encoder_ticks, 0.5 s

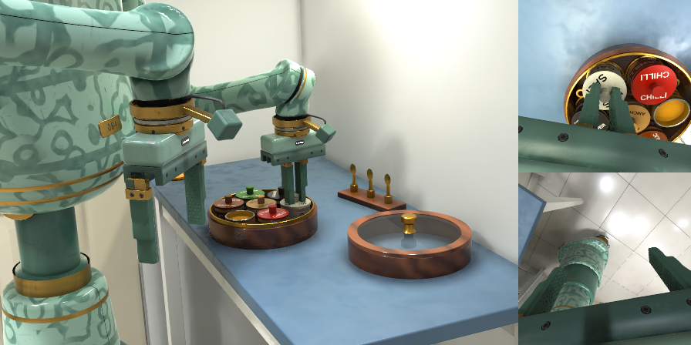R joints 80 59 -97 114 -130 93 -151, 386 -277 224, 0 0 -100, 0 -100 0, 110. L joints -2 14 1 107 61 -130 11, 327 309 67, 0 0 -100, -64 -77 0, 13. Torso joints 518. Base. Camera 800 -1038 550, -36 89 -29, 93 36 -5
2961,2723,945,3350,572,3101,331,110,2025,2205,2060,3268,2744,568,2169,13,518,0,0,2048

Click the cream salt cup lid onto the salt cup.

2961,2723,945,3348,571,3100,331,110,2023,2209,2054,3257,2730,594,2157,0,519,0,0,2048
